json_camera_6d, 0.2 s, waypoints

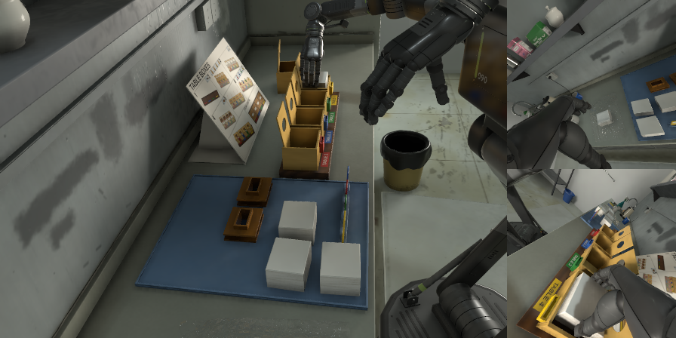R 226 -331 1676, 5 83 55, -21 55 -81, 84, tips 14 -2 126, 21 98 126, 4 96 126, -12 97 123, -28 96 106. L 222 -96 681, 9 83 55, 98 -17 10, 96, tips 15 12 123, 21 -106 124, 4 -106 125, -13 -107 122, -28 -104 102. Base. Camera 793, -9 -83 -56
{"right": {"position": [0.226, -0.331, 1.676], "rotation": [0.976, 0.079, -0.201, -0.211, 0.551, -0.807], "gripper": 0.084, "thumb": [0.014, -0.002, 0.126], "index": [0.021, 0.098, 0.126], "middle": [0.004, 0.096, 0.126], "ring": [-0.012, 0.097, 0.123], "little": [-0.028, 0.096, 0.106]}, "left": {"position": [0.222, -0.096, 0.681], "rotation": [-0.176, -0.534, 0.827, 0.980, -0.174, 0.097], "gripper": 0.096, "thumb": [0.015, 0.012, 0.123], "index": [0.021, -0.106, 0.124], "middle": [0.004, -0.106, 0.125], "ring": [-0.013, -0.107, 0.122], "little": [-0.028, -0.104, 0.102]}, "base": [0.000, 0.000, 0.000]}

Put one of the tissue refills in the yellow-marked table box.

{"right": {"position": [0.226, -0.331, 1.677], "rotation": [0.976, 0.080, -0.202, -0.212, 0.552, -0.807], "gripper": 0.071, "thumb": [0.014, 0.006, 0.126], "index": [0.021, 0.095, 0.126], "middle": [0.004, 0.093, 0.126], "ring": [-0.012, 0.095, 0.123], "little": [-0.028, 0.096, 0.107]}, "left": {"position": [0.222, -0.096, 0.681], "rotation": [-0.176, -0.534, 0.827, 0.980, -0.174, 0.096], "gripper": 0.096, "thumb": [0.015, 0.012, 0.123], "index": [0.021, -0.106, 0.124], "middle": [0.004, -0.106, 0.125], "ring": [-0.013, -0.107, 0.122], "little": [-0.028, -0.104, 0.102]}, "base": [0.000, 0.000, 0.000]}
